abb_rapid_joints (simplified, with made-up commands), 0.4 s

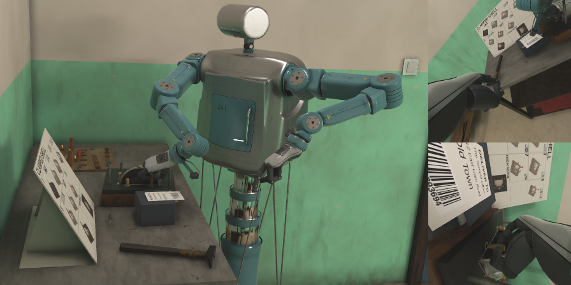R joints 82 -12 -112 59 58 -115 94, 461 -75 924, -32 -58 -75, 83 -55 8, 0, tips 18 35 106, 20 57 108, 6 43 63. L joints 33 97 -49 131 60 -37 33, 379 359 988, 0 0 -100, -95 30 0, 0, tips 33 -78 95, 29 -110 121, 5 -40 64. Torso joints 360. Base. Camera 1724 1170 1535, -76 -59 -26, -63 78 6
T_ROB_R: MoveAbsJ [81.9,-12.2,-112.4,58.8,58.3,-114.9,94.2], v10, fine, tool0;
T_ROB_R: g_MoveTo 0.0;
T_ROB_R: Set_thumb [18.1,35.0,105.9];
T_ROB_R: Set_index [19.5,57.0,108.2];
T_ROB_R: Set_middle [5.6,42.7,63.1];
T_ROB_L: MoveAbsJ [33.2,96.9,-49.3,130.6,60.3,-36.6,33.2], v10, fine, tool0;
T_ROB_L: g_MoveTo 0.0;
T_ROB_L: Set_thumb [32.7,-78.1,94.7];
T_ROB_L: Set_index [29.1,-110.2,120.9];
T_ROB_L: Set_middle [5.2,-39.9,64.3];
Set_torso [360.2];
Set_base [0.0,0.0,0.0];

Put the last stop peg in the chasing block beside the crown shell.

T_ROB_R: MoveAbsJ [81.1,-12.8,-112.9,57.4,57.9,-114.5,93.7], v20, fine, tool0;
T_ROB_R: g_MoveTo 0.3;
T_ROB_R: Set_thumb [18.4,39.2,104.0];
T_ROB_R: Set_index [19.3,53.2,107.0];
T_ROB_R: Set_middle [5.6,42.6,63.1];
T_ROB_L: Set_thumb [32.7,-78.1,94.6];
T_ROB_L: Set_index [29.1,-110.0,121.0];
T_ROB_L: Set_middle [5.2,-39.9,64.2];
Set_base [0.0,0.1,0.0];
